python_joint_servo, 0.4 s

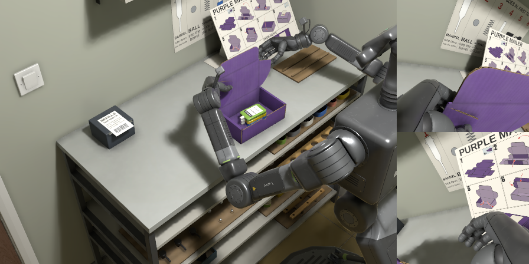R joints 43 40 -26 90 80 -53 45, 586 -173 1047, 5 87 -50, 100 -8 -4, 46, tips 15 17 124, 21 77 125, 4 78 125, -12 78 122, -27 80 109. L joints 40 14 -13 94 59 -72 43, 559 47 1056, -9 -86 -50, -100 8 4, 4, tips 14 -39 122, 21 -58 124, 4 -59 123, -12 -59 121, -27 -59 109. Torso joints 326. Base. Camera -442 1069 2177, 55 -48 -68, -68 -73 -3
right.servo_j([0.759, 0.703, -0.459, 1.563, 1.389, -0.930, 0.782])
right.gripper.move(0.046)
right.move_thumb(0.015, 0.017, 0.124)
right.move_index(0.021, 0.077, 0.125)
right.move_middle(0.004, 0.078, 0.125)
right.move_ring(-0.012, 0.078, 0.122)
right.move_little(-0.027, 0.080, 0.109)
left.servo_j([0.704, 0.244, -0.229, 1.634, 1.037, -1.259, 0.756])
left.gripper.move(0.004)
left.move_thumb(0.014, -0.039, 0.122)
left.move_index(0.021, -0.058, 0.124)
left.move_middle(0.004, -0.059, 0.123)
left.move_ring(-0.012, -0.059, 0.121)
left.move_little(-0.027, -0.059, 0.109)
torso.move(0.326)
base.move(0.000, 0.000, 0.000)

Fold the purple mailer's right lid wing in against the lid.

right.servo_j([0.671, 0.749, -0.484, 1.747, 1.297, -0.862, 0.928])
right.gripper.move(0.047)
right.move_thumb(0.015, 0.015, 0.125)
right.move_index(0.021, 0.078, 0.125)
right.move_middle(0.004, 0.077, 0.125)
right.move_little(-0.028, 0.080, 0.109)
left.servo_j([0.698, 0.242, -0.235, 1.629, 1.030, -1.261, 0.756])
left.gripper.move(0.000)
left.move_thumb(0.011, -0.059, 0.113)
left.move_index(0.020, -0.047, 0.120)
left.move_middle(0.004, -0.052, 0.120)
left.move_ring(-0.011, -0.055, 0.120)
left.move_little(-0.028, -0.059, 0.109)
